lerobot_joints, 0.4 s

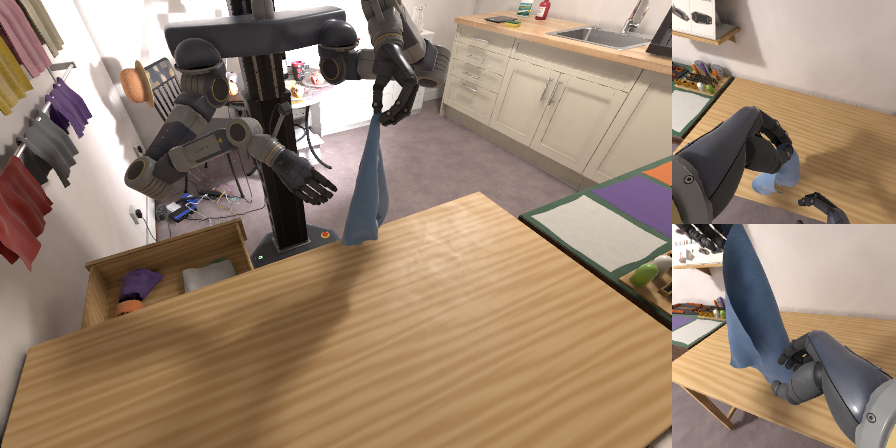R joints 49 60 -79 119 42 -57 76, 482 -17 993, 11 67 -73, 99 0 15, 27, tips 15 26 125, 21 68 125, 4 68 125, -13 69 122, -28 71 109. L joints 32 98 -53 91 67 -92 99, 564 71 1187, 22 -61 -76, -86 -48 14, 0, tips 15 -43 122, 20 -56 124, 4 -58 124, -13 -54 122, -28 -56 109. Torso joints 529. Base. Camera 1077 -262 1449, -68 30 -67, 43 90 -3
{"right_j1.pos": 49.4, "right_j2.pos": 60.0, "right_j3.pos": -79.5, "right_j4.pos": 119.0, "right_j5.pos": 41.8, "right_j6.pos": -56.6, "right_j7.pos": 76.4, "right_grip.pos": 28, "right_thumb_x.pos": 15.0, "right_thumb_y.pos": 26.3, "right_thumb_z.pos": 124.5, "right_index_x.pos": 21.1, "right_index_y.pos": 68.0, "right_index_z.pos": 125.4, "right_middle_x.pos": 3.8, "right_middle_y.pos": 68.0, "right_middle_z.pos": 125.4, "right_ring_x.pos": -12.6, "right_ring_y.pos": 68.8, "right_ring_z.pos": 121.8, "right_little_x.pos": -28.0, "right_little_y.pos": 70.9, "right_little_z.pos": 109.4, "left_j1.pos": 31.8, "left_j2.pos": 97.5, "left_j3.pos": -53.0, "left_j4.pos": 91.1, "left_j5.pos": 66.9, "left_j6.pos": -91.6, "left_j7.pos": 99.0, "left_grip.pos": 0, "left_thumb_x.pos": 15.0, "left_thumb_y.pos": -43.1, "left_thumb_z.pos": 121.9, "left_index_x.pos": 20.4, "left_index_y.pos": -56.2, "left_index_z.pos": 124.2, "left_middle_x.pos": 4.0, "left_middle_y.pos": -57.5, "left_middle_z.pos": 123.8, "left_ring_x.pos": -12.6, "left_ring_y.pos": -53.7, "left_ring_z.pos": 121.8, "left_little_x.pos": -27.6, "left_little_y.pos": -55.7, "left_little_z.pos": 109.4, "t1.pos": 529.2, "forward.pos": 0.0, "left.pos": 0.0, "turn_left.pos": 0.0}

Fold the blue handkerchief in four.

{"right_j1.pos": 43.6, "right_j2.pos": 52.4, "right_j3.pos": -79.0, "right_j4.pos": 118.1, "right_j5.pos": 26.5, "right_j6.pos": -56.8, "right_j7.pos": 88.8, "right_grip.pos": 26, "right_thumb_x.pos": 14.9, "right_thumb_y.pos": 26.7, "right_thumb_z.pos": 124.5, "right_index_x.pos": 21.1, "right_index_y.pos": 66.7, "right_index_z.pos": 125.4, "right_middle_x.pos": 3.8, "right_middle_y.pos": 67.8, "right_middle_z.pos": 125.4, "right_ring_x.pos": -12.6, "right_ring_y.pos": 67.8, "right_ring_z.pos": 121.8, "right_little_x.pos": -27.5, "right_little_y.pos": 69.5, "right_little_z.pos": 109.4, "left_j1.pos": 31.9, "left_j2.pos": 97.5, "left_j3.pos": -53.0, "left_j4.pos": 91.2, "left_j5.pos": 66.9, "left_j6.pos": -91.6, "left_j7.pos": 99.0, "left_grip.pos": 0, "left_thumb_x.pos": 16.3, "left_thumb_y.pos": -46.2, "left_thumb_z.pos": 120.8, "left_index_x.pos": 20.2, "left_index_y.pos": -53.0, "left_index_z.pos": 123.1, "left_middle_x.pos": 4.0, "left_middle_y.pos": -57.8, "left_middle_z.pos": 123.8, "left_ring_x.pos": -12.6, "left_ring_y.pos": -53.6, "left_ring_z.pos": 121.8, "left_little_x.pos": -27.5, "left_little_y.pos": -55.6, "left_little_z.pos": 109.4, "t1.pos": 529.5, "forward.pos": 0.1, "left.pos": 0.0, "turn_left.pos": 0.0}
